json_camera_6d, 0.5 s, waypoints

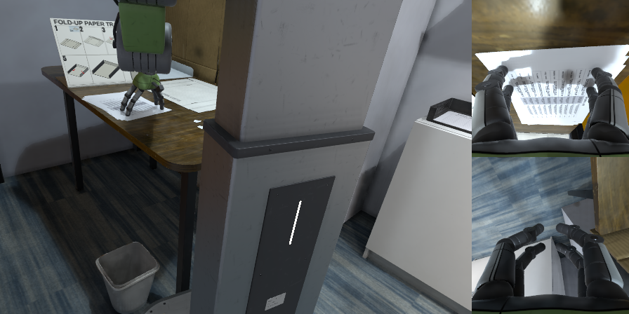R 384 -131 1174, -12 89 44, -44 -45 78, 18, tips 18 -17 147, 18 17 147, -18 17 147, -18 -17 147. L -357 -191 1220, -29 77 57, -67 26 -70, 126, tips 18 73 147, 18 -75 146, -18 -74 147, -18 74 147. Base. Camera 1182, 12 -89 -44
{"right": {"position": [0.384, -0.131, 1.174], "rotation": [-0.890, 0.105, -0.444, -0.441, -0.446, 0.779], "gripper": 0.018, "thumb": [0.018, -0.017, 0.147], "index": [0.018, 0.017, 0.147], "middle": [-0.018, 0.017, 0.147], "ring": [-0.018, -0.017, 0.147]}, "left": {"position": [-0.357, -0.191, 1.220], "rotation": [0.683, 0.582, -0.440, -0.669, 0.258, -0.697], "gripper": 0.126, "thumb": [0.018, 0.073, 0.147], "index": [0.018, -0.075, 0.146], "middle": [-0.018, -0.074, 0.147], "ring": [-0.018, 0.074, 0.147]}, "base": [0.000, 0.000, 0.000]}

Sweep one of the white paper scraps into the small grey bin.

{"right": {"position": [0.384, -0.131, 1.174], "rotation": [-0.890, 0.105, -0.444, -0.441, -0.446, 0.779], "gripper": 0.018, "thumb": [0.018, -0.017, 0.147], "index": [0.018, 0.017, 0.147], "middle": [-0.018, 0.017, 0.147], "ring": [-0.018, -0.017, 0.147]}, "left": {"position": [-0.409, -0.184, 1.208], "rotation": [0.636, 0.597, -0.488, -0.718, 0.228, -0.657], "gripper": 0.126, "thumb": [0.018, 0.075, 0.146], "index": [0.018, -0.072, 0.147], "middle": [-0.018, -0.074, 0.147], "ring": [-0.018, 0.074, 0.147]}, "base": [0.000, 0.000, 0.000]}
